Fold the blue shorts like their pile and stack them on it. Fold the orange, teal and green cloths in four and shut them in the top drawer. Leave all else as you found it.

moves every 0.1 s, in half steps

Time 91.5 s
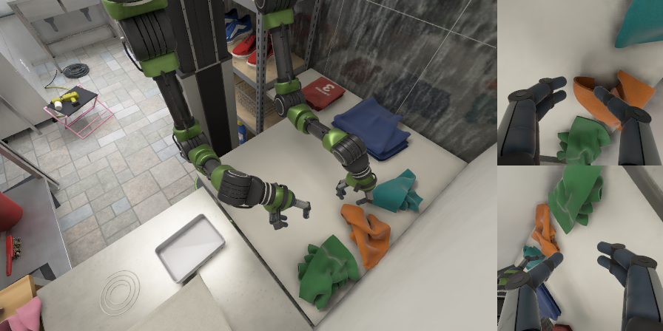C555 R526669324549587491413549494050t500466645i512533646m488533647e441666393 L584696354504600495582494444040t500529645i512472647m488472647e532659443

L485540494505504504500
L486540495505502504500
L490540497
L491542498503500502500
L494542498503500502500
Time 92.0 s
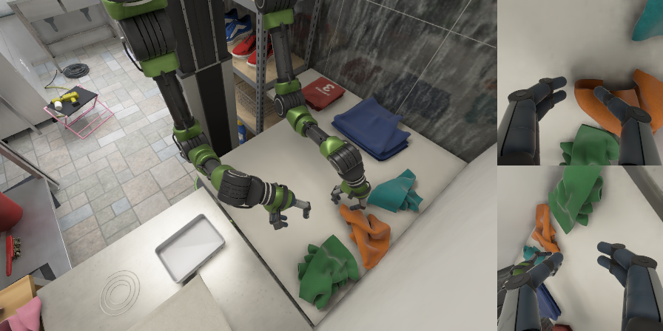C555 R526669324549587491413549494050t500466645i512533646m488533647e441666393 L581704352501600498581498442040t500529645i512472647m488472647e531659442

L496536499
L496530499503500502500
L497518500
hold
hold
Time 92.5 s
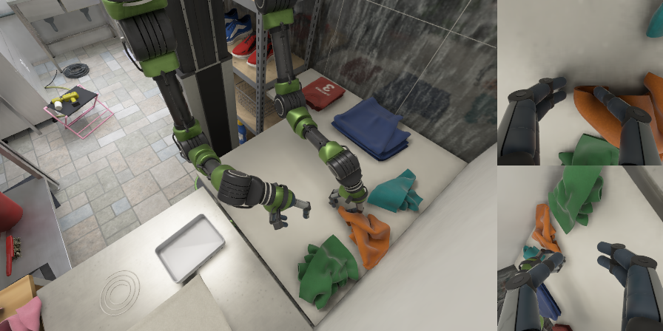C555 R526669324549587491413549494050t500466645i512533646m488533647e441666393 L581709352500600500581500442040t500529645i512472647m488472647e531659441

hold
Lt500496500i500504500m500504500
Lt500495500i500505500m500505500
L499504502m500505500
Lt500495500i500505500m500505500
Lt500495500i500505500m500505500
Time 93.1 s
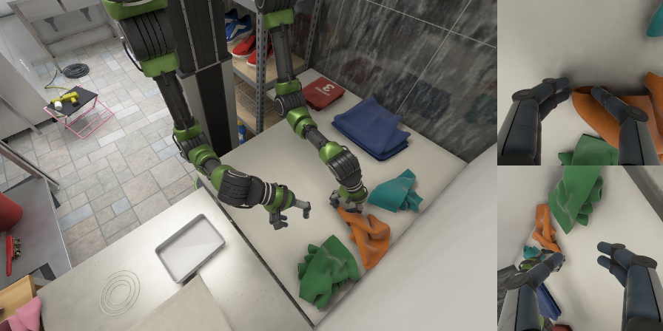C555 R526669324549587491413549494050t500466645i512533646m488533647e441666393 L581709352500600500581500442031t500525645i512477646m488477647e532659441

Li500505500m500505500
Lt500495500i500505500m500505500
Lt500495500i500505500m500505500
Li500505500m500505500
Lt500495500i500505500m500505500
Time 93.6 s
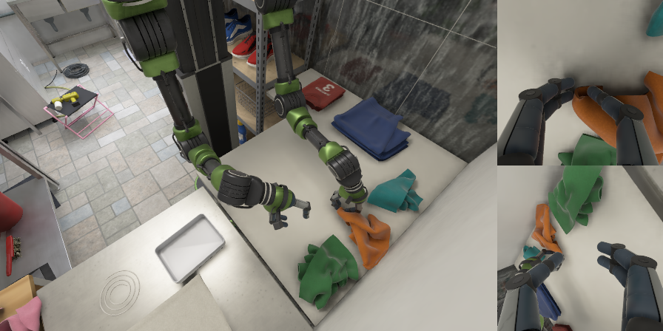C555 R526669324549587491413549494050t500466645i512533646m488533647e441666393 L581709351500600500581500442018t500519645i512484647m488484647e532658441

Lt500495500i500505500m500505500
Lt500495500i500505500m500505500
Lt500495500i500505500m500506500
Lt500499500i500505500m500506499
Li500505500m500507499
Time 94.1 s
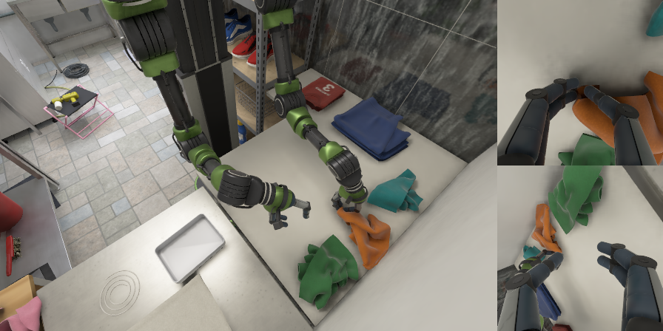C555 R526669324549587491413549494050t500466645i512533646m488533647e441666393 L581709351500600500581500442007t500514646i512491647m488490647e532658441

Li500505500m500506500
Lt500501500i500505500m500506500
L499502504i500505500m500506500
Lt500499500i500501500m500502499
Lt500489496i500507496m500508495
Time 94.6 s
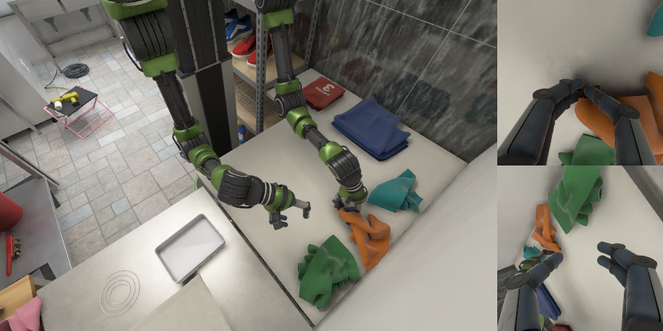C555 R526669324549587491413549494050t500466645i512533646m488533647e441666393 L581709352500600500581500442001t500515645i512497647m488496647e532658441

Lt500480491i500513492m500515492
Lt500476487i500517490m500519489
hold
Lt500480489i500511494
hold
Lm500518491
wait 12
L496492505
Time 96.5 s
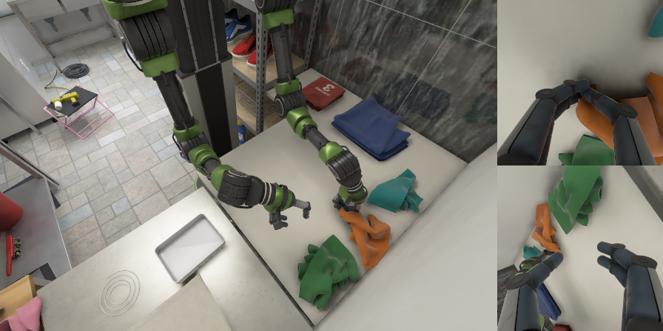C555 R526669324549587491413549494050t500466645i512533646m488533647e441666393 L581710352500600500581500442000t500509643i512504643m488497646e532659441

L496484509
L492474514
L490464517
L487458520
L488456523
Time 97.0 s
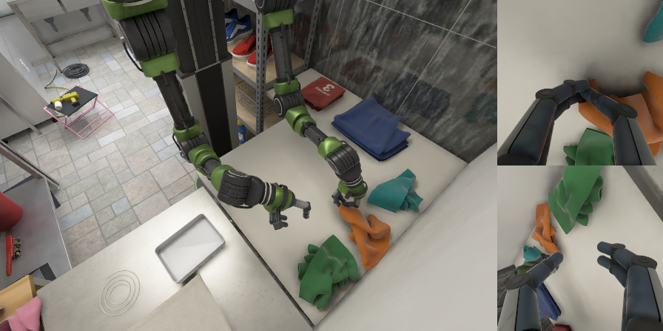C555 R526669324549587491413549494050t500466645i512533646m488533647e441666393 L579704354500600500581500442000t500509643i512504643m488497646e531660443

L489462522
L491468516
L494478511
hold
hold
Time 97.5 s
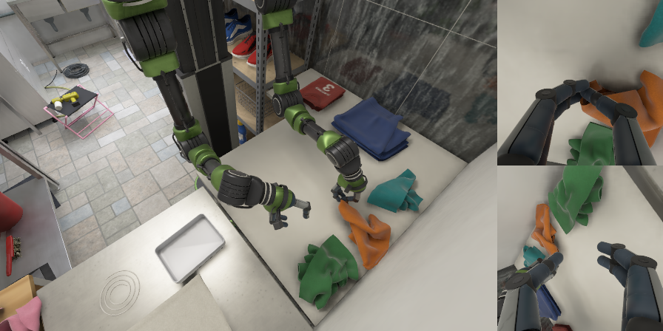C555 R526669324549587491413549494050t500466645i512533646m488533647e441666393 L578699357500600500581500442000t500509643i512504643m488497646e530661445

hold
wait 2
R494498505507502498500 L495486506497498498500
R488498509515504496500 L493470512492498494500
R479498512528508496500 L489446519487498490500
R474498515536510495500 L485428526482496487500
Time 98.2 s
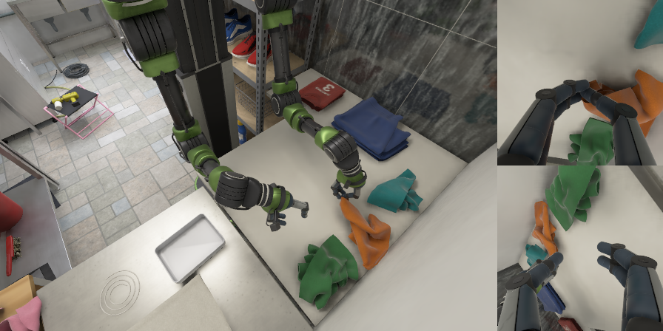C555 R525669325550586497414550500050t500466645i512533646m488533647e440666393 L577694358503600496582495443000t500509643i512504643m488497646e528662447

R469498519542512494500 L484416528479496485500
R469498519545514493500 L483412530479496485500
R470498520546514492500 L483408530477496483500
R472498521548514493500 L484406528476496485500
R475500521548512493500 L485406526476496485500
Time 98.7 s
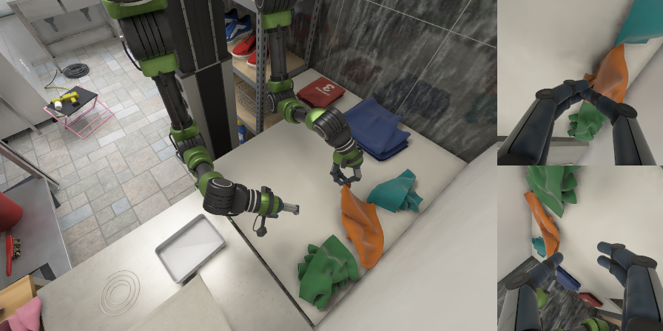C555 R519668329555581519417551524050t500466645i512533646m488533647e437666393 L574677363514597481582478447000t500509643i512504643m488497646e524665455

R476500522546512492500 L485406524479496485500
R478500523539514491500 L485406524477496483500
R479500525532518491500 L485404521476498482500
R482498524523518492500 L485404521473500480500
R482500524519520491500 L485404521473500480500
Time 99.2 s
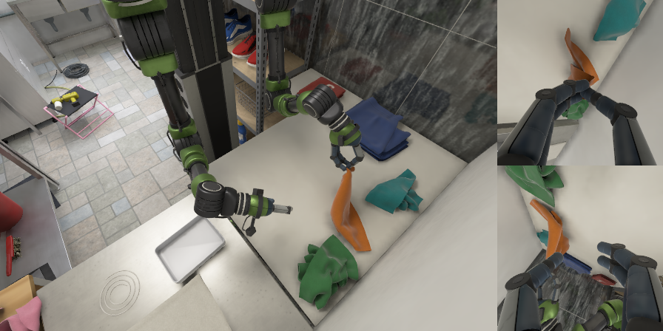C555 R515668333562572531424547544050t500466645i512533646m488533647e434668397 L571658367526590466579460454000t500509643i512504643m488497646e521667459

R482498524516520492500 L487404520473500480500
R484500525516520492500 L487402520473500480500
R484500525515520494500 L487402518472500477500
R487500525515520494500 L487400518472500477500
R487500525516520492500 L488402516471500479500
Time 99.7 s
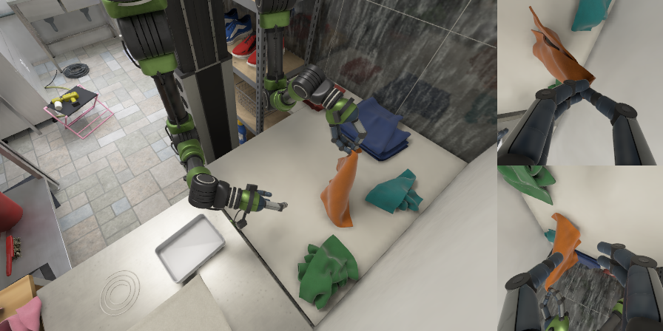C555 R512668338570565529433545559050t500466645i512533646m488533647e430670406 L569639370539578450571441463000t500509643i512504643m488497646e519668462

R488500526514520491500 L488400516471500479500
R491500526514520491500 L491400516471500479500
R491500526513520492500 L492402514473500480500
R493500522512516494500 L492414511476500482500
R495500516511512496500 L494432508481500486500
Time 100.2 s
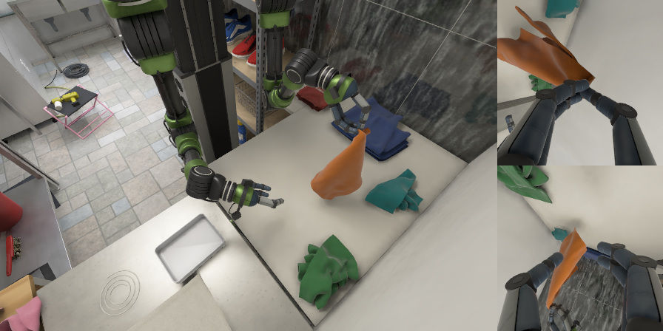C555 R510668342577559526444542571050t500466645i512533646m488533647e426670415 L568620372548562438562426475000t500509643i512504643m488498646e518668461

R499498512507508498500 L495456506487500490500
hold
R499498504501502498500
hold
hold
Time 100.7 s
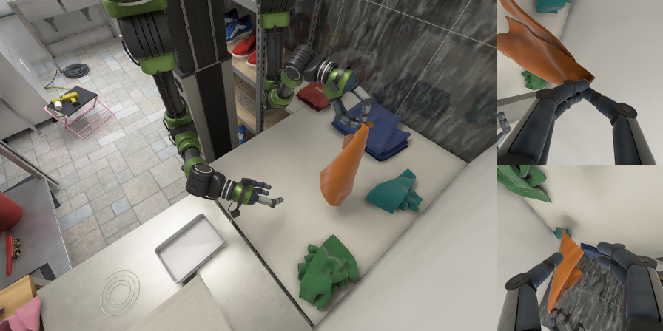C555 R510668343578557525446541574050t500466645i512533646m488533647e425670418 L567616372550558435560423478000t500509643i512504643m488498646e518668461

L499498502
hold
hold
R499500502
R498500503
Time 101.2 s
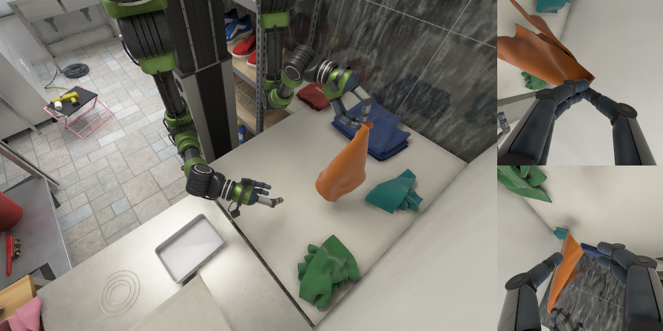C555 R510668343578557525446541574050t500466645i512533646m488533647e425670418 L567616372550558435560423478000t500509643i512504643m488498646e518668461

hold
hold
hold
hold
hold
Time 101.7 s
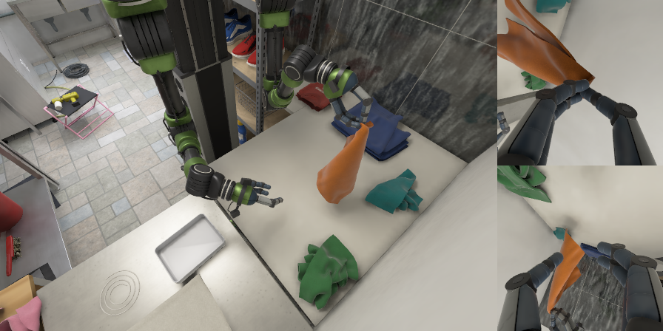C555 R510669343578557525446541574050t500466645i512533646m488533647e425670418 L567616372550558435560423478000t500509643i512504643m488498646e518667461

hold
hold
hold
hold
hold
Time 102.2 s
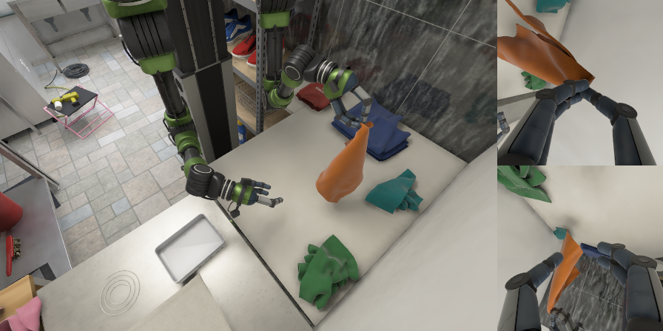C555 R510669343578557525446541574050t500466645i512533646m488533647e425670418 L567616372550558435560423478000t500509643i512504643m488498646e518667461

hold
hold
hold
hold
hold
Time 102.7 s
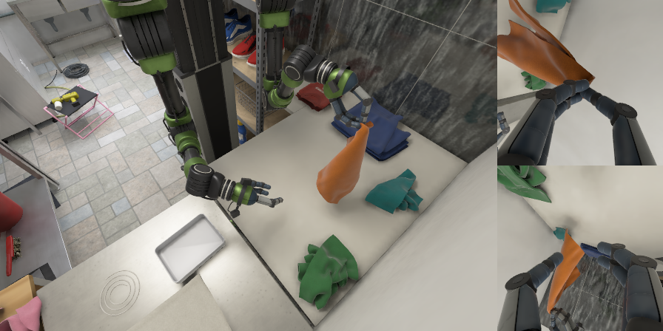C555 R510669343578557525446541574050t500466645i512533646m488533647e425670418 L567616372550558435560423478000t500509643i512504643m488498646e518667461

hold
hold
hold
hold
hold
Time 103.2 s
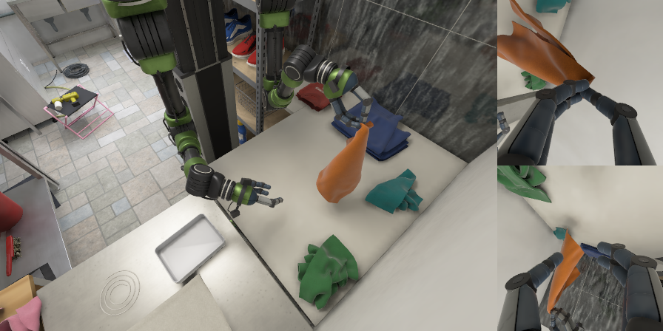C555 R510669343578557525446541574050t500466645i512533646m488533647e425670418 L567616372550558435560423478000t500509643i512504643m488498646e518667461

hold
hold
hold
hold
hold
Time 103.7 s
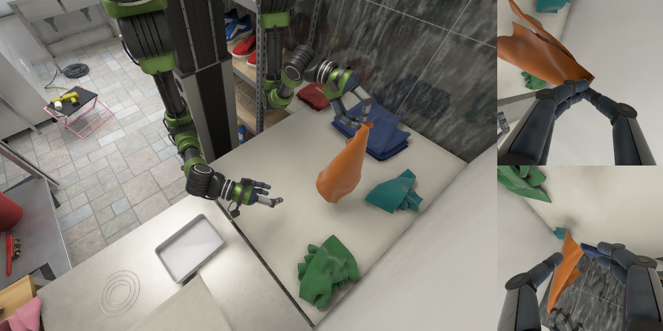C555 R510669343578557525446541574050t500466645i512533646m488533647e425670418 L567616372550558435560423478000t500509643i512504643m488498646e518667461

hold
hold
hold
hold
R499506504493498502500 L499498502496498502500
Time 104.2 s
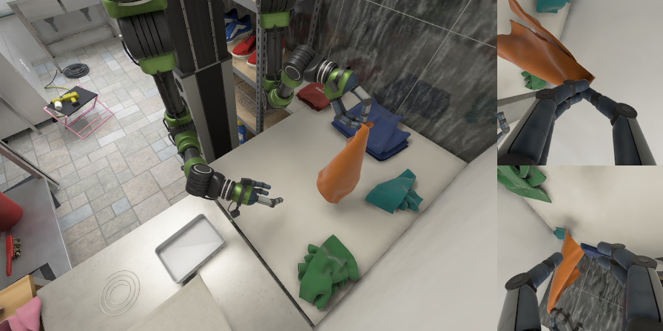C555 R510669343578557525446541574050t500466645i512533646m488533647e425670418 L567616372550558435560423478000t500509643i512504643m488498646e518667461

R498512509486494505500 L500498500492496507500
R496524515476488509500 L500498497488494513500
R495530516467484511500 L499500494483492520500
R496536519462482511500 L499500492481490523500
R496536519459482512500 L499500492479490525500
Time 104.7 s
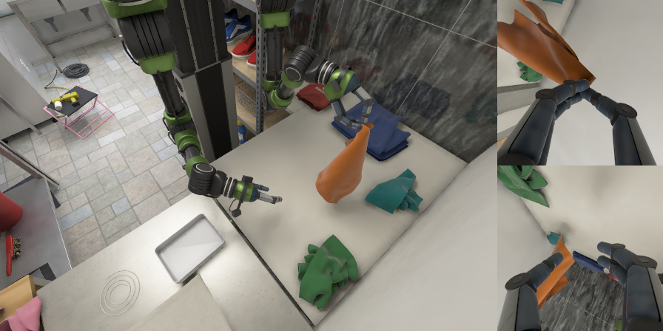C555 R510674345572566520438550560050t500466645i512533646m488533647e424670420 L567616370547556432569428488000t500509643i512504643m488497646e518667460

R494534518457482511500 L497500490478490526500
R495532516457480511500 L499500492477490525500
R495530516457480511500 L497500490477490525500
R496530515457480511500 L499500492478490523500
R496526512457480508500 L499500492479492525500
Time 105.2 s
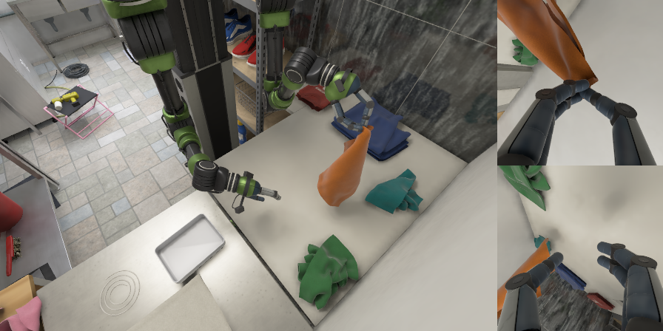C555 R509681348565575508427559535050t500466645i512533646m488533647e421670424 L567616368542553426580440503000t500508643i512504643m488498646e519667458

R496526512457480508500 L497500490479492525500
R496522512457480508500 L499500492479490525500
R499520512457480508500 L497500490478490526500
R499516512456480505500 L497500490478490526500
R499516512456480505500 L497500490477490525500
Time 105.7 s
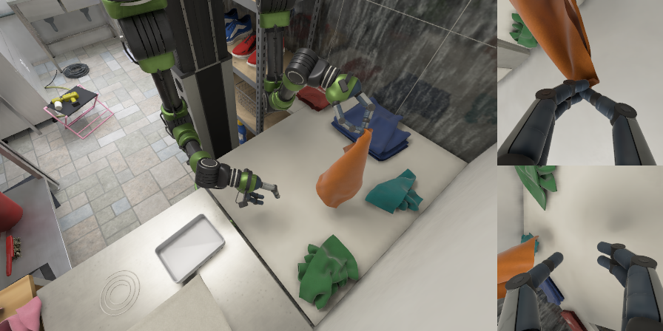C555 R508685349562579494422562507050t500466645i512533646m488533647e419669428 L567616365538549422589457516000t500508642i512504643m488498646e519666456

R502514511458480503500 L499500492478490523500
R502512511458480503500 L499500492478490523500
R503508512456480502500 L499500492479490525500
R503504512456480502500 L497500490478490526500
R503502512456480499500 L497500490478492526500t500484491
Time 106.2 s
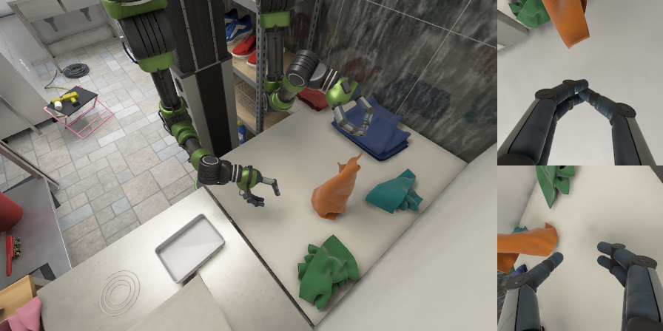C555 R509687351562576479422558478050t500466645i512533646m488533647e416669431 L566617363536543417593475528000t500506642i512503643m488502644e519666455

R505502514457480501500 L497500490478492526500i500512493
R505500514456480499500 L499500492479490525500
R506498515456480499500 L497500490479490525500
R507496518457480498500 L497500490478490523500
R507496518457480498500 L497502490477490525500
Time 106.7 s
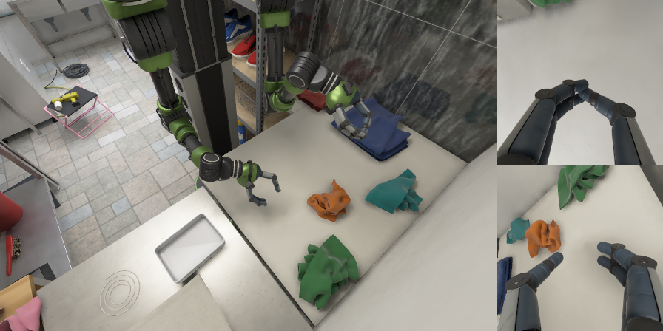C555 R510687353566567466427548451050t500466645i512533646m488533647e413668435 L566617361535536413593496536000t500506642i512503643m488502644e519666454

R509492519457480498500 L497502490478490526500t500489495i500507496m500509495
R507490520456480495500 L497502490478490526500t500495498i500502499m500503498
R509488522456480495500 L497500490479492525500t500501501i500497501m500498500
R509486524458480493500 L497500490479492525500t500505502i500495502m500496501
R508486526458480493500 L499500492479490525500m500497501
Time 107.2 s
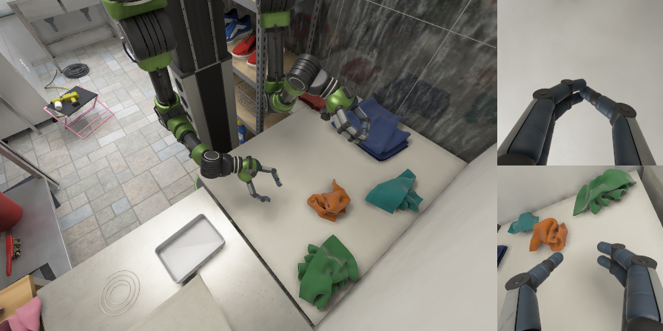C555 R512685357573554458436532430050t500466645i512533646m488533647e410667438 L566617358535529411590517541000t500509643i512500644m488499645e519665453

R509484529458480493500 L499500492477490525500
R509482529456480492500 L497500490477490525500
R509480532456480492500 L497502490477490525500t500492496i500506497m500506497
R508480533457480491500 L497502490479490525500t500483491i500513493m500513493
R507480535457480491500 L497500490479492525500t500480488i500516491m500516491
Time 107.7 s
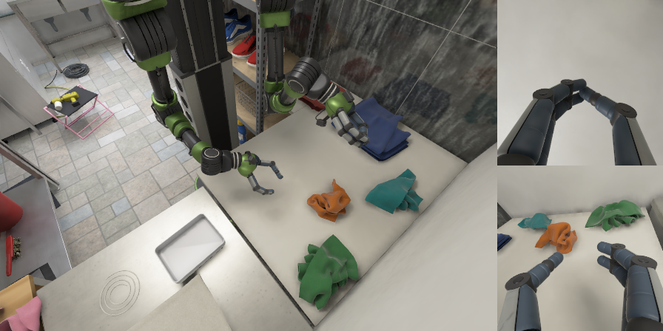C555 R514681362581536455448512416050t500466645i512533646m488533647e406665441 L565617356537521409582538542000t500506642i512501644m488501644e519665453

R505482531464484491500 L499500492482492521500t500488494i500510495m500510495
R503484527470486493500 L498500493485494516500t500496498i500504498m500504498
R501490518 L500500497492496511500t500502502i500499501m500499501
Lt500506503i500496502m500496502
L499498502i500496502
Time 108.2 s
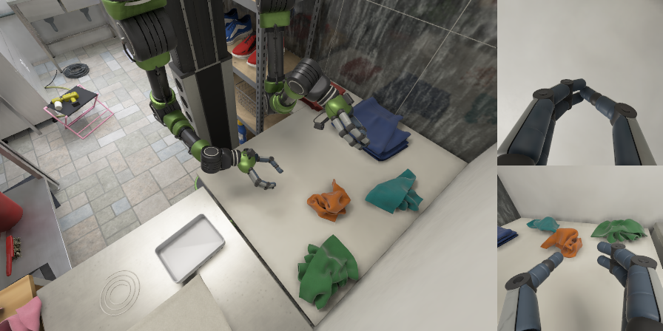C555 R515679366586526456454500411050t500466645i512533646m488533647e404664442 L565617354538518409577549542000t500509643i512499645m488499645e520665452

R500498503
Lt500497499i500502499m500502499
Lt500487494i500510495m500510495
Lt500479488i500516491m500516491
Lt500484491i500513493m500513493
L500504503501502498500t500490494i500508495m500507495
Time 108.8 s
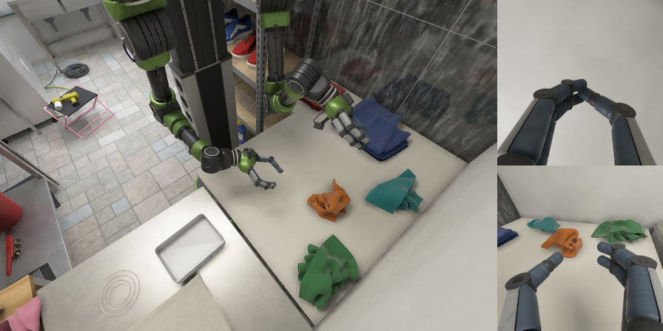C555 R515679366586526456454500411050t500466645i512533646m488533647e404664442 L565617354538518409576549542000t500505641i512501644m488501644e520665452

L502514501508504496500t500506501i500490501m500490501
L503528502519508494500t500523504i500477503m500477503
L505542504529514491500t500524504i500471503m500472503
L506552505536518489500t500524503i500476502m500476502
L508556506540520490500i500482501m500482501
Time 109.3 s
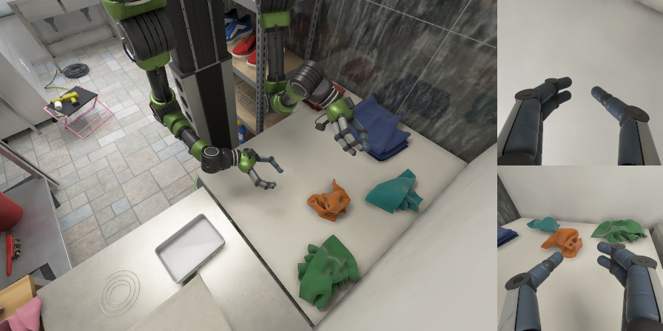C555 R515679366586526456454500411050t500466645i512533646m488533647e404664442 L566623354533528410581541542035t500528645i512476647m488476647e520665453

L510560510541520488500m500490500
L510560513543522489500i500495500
L510562517541522488500
L509560519540522490500t500500501
L509560522540524490500t500499500
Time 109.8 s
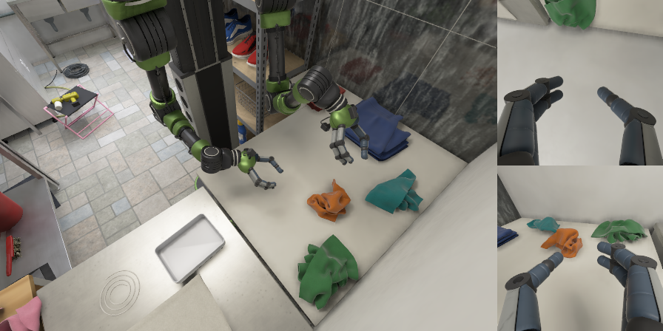C555 R515679366586526456454500411050t500466645i512533646m488533647e404664442 L568636357523550417589523539051t500535645i512467647m488467647e522665454

L509558524542524491500t500499500
L513558527542524491500
L513556530542524491500
L513556532540526493500
L512554534540526493500
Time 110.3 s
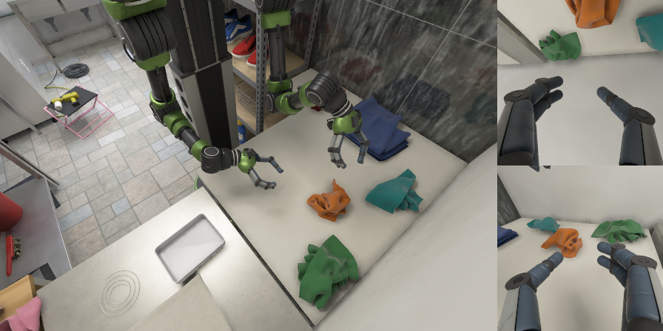C555 R515679366586526456454500411050t500466645i512533646m488533647e404664442 L570648362514571431596508527050t500534645i512467647m488467647e523666455

L513552537539526491500
L513550540539526491500
L515550541538528493500
L515548544539528494500
L517546545539530494500
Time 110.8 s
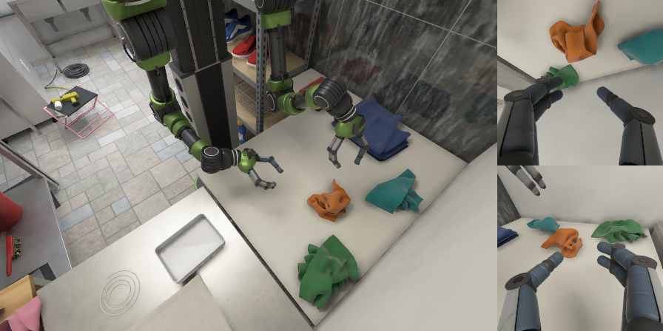C555 R515679366586526456454500411050t500466645i512533646m488533647e404664442 L573659370507586450600498510050t500534645i512467647m488467647e525666457

L517544545538530496500
L517542547536530495500
L517540547536530495500
L518538550536530495500
L519538551537532497500
